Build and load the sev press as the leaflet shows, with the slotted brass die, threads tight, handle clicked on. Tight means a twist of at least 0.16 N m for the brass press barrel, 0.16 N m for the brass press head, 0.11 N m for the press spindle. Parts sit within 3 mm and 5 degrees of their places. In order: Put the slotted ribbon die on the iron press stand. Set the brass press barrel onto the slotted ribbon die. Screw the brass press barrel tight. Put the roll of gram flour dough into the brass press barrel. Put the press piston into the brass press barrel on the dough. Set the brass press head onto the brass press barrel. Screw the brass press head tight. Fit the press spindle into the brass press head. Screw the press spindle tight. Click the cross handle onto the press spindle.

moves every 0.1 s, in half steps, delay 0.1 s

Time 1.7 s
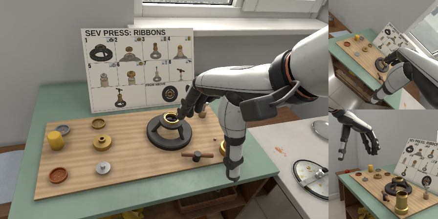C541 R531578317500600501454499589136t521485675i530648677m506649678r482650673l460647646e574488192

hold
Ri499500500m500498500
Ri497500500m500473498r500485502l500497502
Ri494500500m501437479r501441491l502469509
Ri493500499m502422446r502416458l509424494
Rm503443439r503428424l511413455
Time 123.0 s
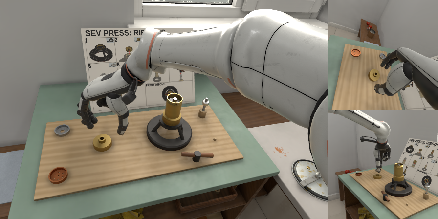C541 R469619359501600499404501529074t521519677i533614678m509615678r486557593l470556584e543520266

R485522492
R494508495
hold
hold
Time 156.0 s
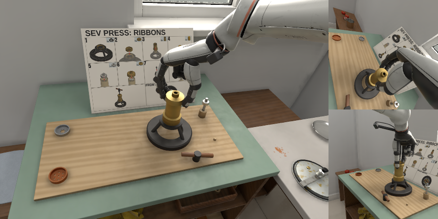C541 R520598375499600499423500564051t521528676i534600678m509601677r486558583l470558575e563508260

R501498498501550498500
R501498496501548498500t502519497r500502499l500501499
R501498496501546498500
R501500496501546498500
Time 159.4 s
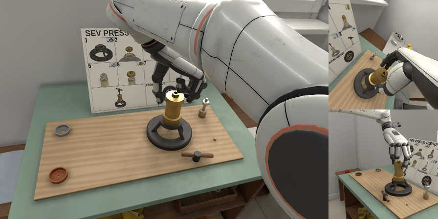C541 R520598375500600500595500532070t521521677i534613678m509612678r486558589l469556581e537526268

R503494497501432502500r500500503l501500502
R501494498501426502500r500500503l501500502
R501496498501420502500l500499502
R501498498503416503500r500500502
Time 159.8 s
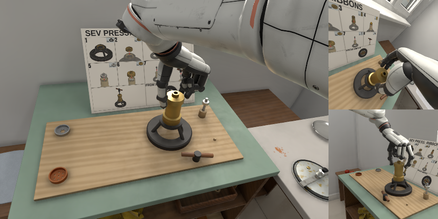C541 R520598375501600499566501575070t521521677i534612678m509612678r486558592l469557583e544512258

R501496498503414503500l501499501
R501494498503426503500
R502496499501442504500
R504496499501450504500
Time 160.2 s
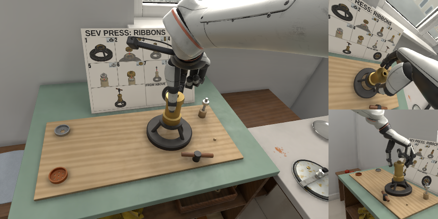C541 R520598375501600499514501599070t521521677i534612678m509612678r486557594l470555584e553503250

R504496499501454504500
R504496499501454504500
R502496499501456504500
R502496499501458504500
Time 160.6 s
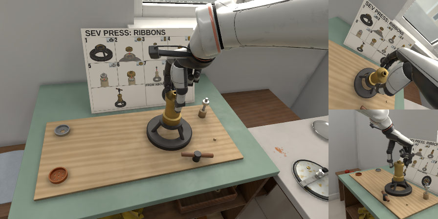C541 R520598375502600500478501598070t521521677i534612678m509612678r486557594l470555584e558501249

R502496499501458504500
R502498499499454504500
R502498499499452502500
R500496500499450504500
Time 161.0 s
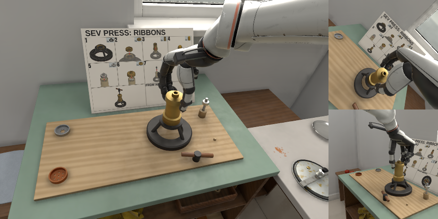C541 R520598375501600500452501588070t521521677i534612678m509612678r486557594l470555584e561503252

R502496499499448504500
R502498499499440502500
R500498500499432502500
R502498499499428502500
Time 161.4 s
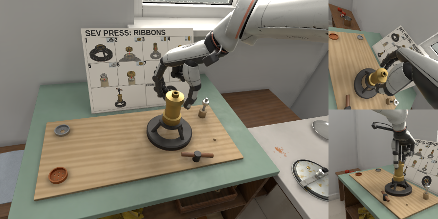C541 R520598375501600500417501556070t521521677i534612678m509612678r486557594l470555584e563508259

R502498499499428502500
R501500498497432503500
R501500498497454503500
R501500498497480503500
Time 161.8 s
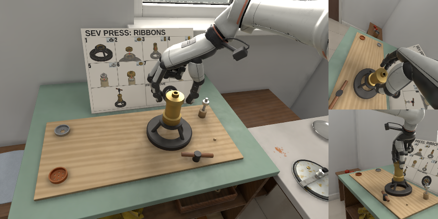C541 R520598375501600501401501512070t521521677i534612678m509612678r486557594l470555584e564522273

hold
R501498498
Rt500501500i500498500m500498500
Rt500505500i500495500m500494500
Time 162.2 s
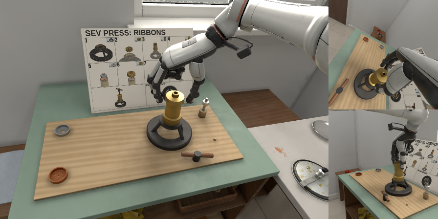C541 R520598375499600500400499503070t521521677i534612678m509612678r486557594l470555584e564526276

Ri500494500
Rt500505500i500494500m500494500
Rt500504500i500494500m500494500
Rt500504500i500494500m500494500
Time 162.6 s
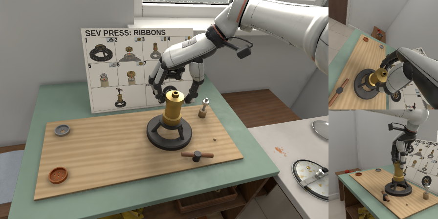C541 R520598375499600500400499503058t522526677i534605678m509605678r486557594l470555584e564527276

Rt500504500i500494500m500494500
Rt500501500i500498500m500499500
Rt500508499i499496499m500496499r500500498l500500498
Rt501516497i499493498m500493497r500500496l500500496
Rt501520496i499491498m499491497r500500496l501500496
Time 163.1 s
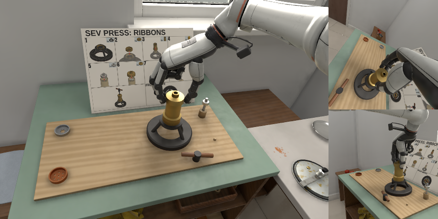C541 R520598375499600500400499503052t521528677i534601678m509602679r486557593l470555583e564527276

R501498498499520498500r500500496l501501496
R499498498499548498500t501520496i499489498m499490497r500500496l501501496
R499496498502566499500r500500496
R501496498502572499500m500490497r500501496l500501497
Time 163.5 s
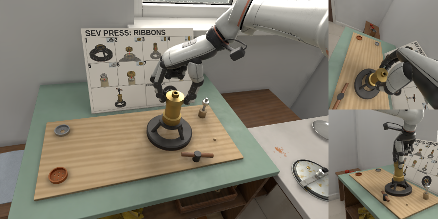C541 R520598375500600499402500520051t521529676i534601678m508601678r486557588l470556579e564521272

R502498499504574499500r500501496l500501497
R502498499504568499500
R501496498503560497500i498490498r499501496l500501497
R501496498503554497500
